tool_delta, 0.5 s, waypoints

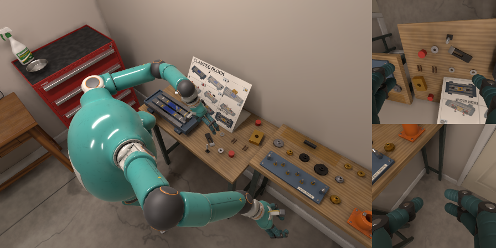R 247 891 222, 66 74 -11, -17 0 -98, 30, tips 0 -24 145, 12 23 147, -12 23 147. L 4 835 661, 31 95 -7, -60 25 76, 113, tips 0 66 146, 12 -64 147, -12 -64 147. Base. Camera 1066, -9 78 62, 99 11 0

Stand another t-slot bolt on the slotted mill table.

R500500500500500500501i500500500m500500500 L516521579478516500468t500487500i500521500m500521500 B500500500
